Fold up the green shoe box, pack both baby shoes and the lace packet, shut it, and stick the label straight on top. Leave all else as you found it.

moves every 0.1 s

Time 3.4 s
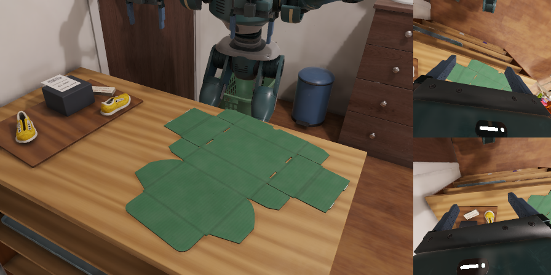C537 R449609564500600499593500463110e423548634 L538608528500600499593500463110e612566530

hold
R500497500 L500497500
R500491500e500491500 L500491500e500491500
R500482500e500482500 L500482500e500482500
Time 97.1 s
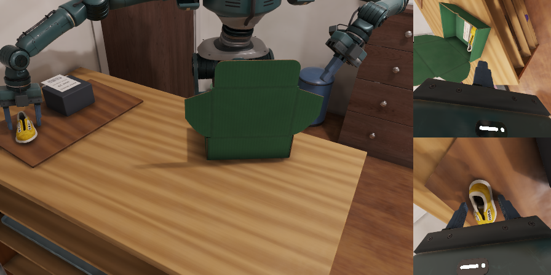C537 R363658473489599488586515549069e413582536 L588621482445576467578561510000e662583562

hold
R500500500500500500497
hold
R500500500500500500497
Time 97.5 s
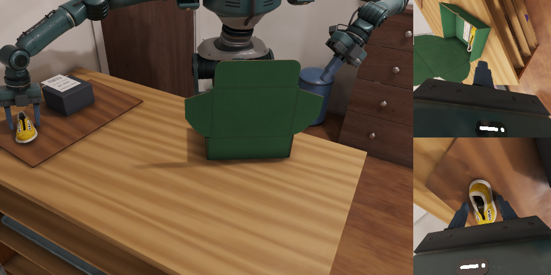C537 R363658473489599488586515549063e413582536 L588621482445576467578561510000e662583562

hold
R500500500500500500497
hold
R500500500500500500497
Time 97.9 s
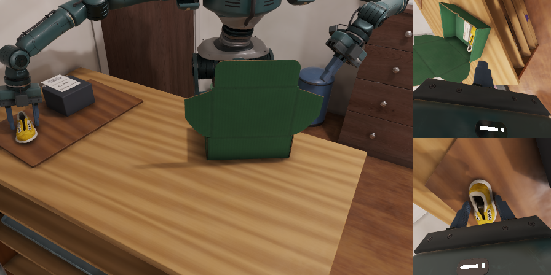C537 R363658473489599488586515549057e413582536 L588621482445576467578561510000e662583562

hold
R500500500500500500497
hold
R500500500500500500497
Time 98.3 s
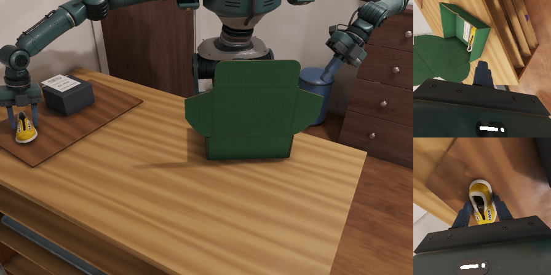C537 R363658473489599488586515549051e413582537 L588621482445576467578561510000e662583562

hold
R500500500500500500497
hold
R500500500500500500497
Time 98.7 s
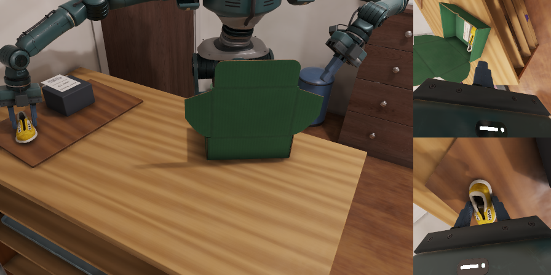C537 R363658473489599488586515549045e413582537 L588621482445576467578561510000e662583562

hold
R500500500500500500497
hold
R500500500500500500497
hold
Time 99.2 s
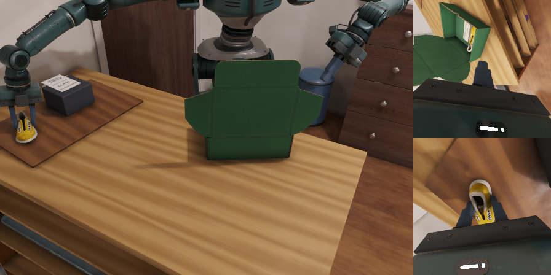C537 R363658473489599488586515550039e413582537 L588621482445576467578561510000e662583562

R500500500500500500497
hold
R500500500500500500497
hold
R500500500500500500497
R500497500
R500481500
R500462500500500500497
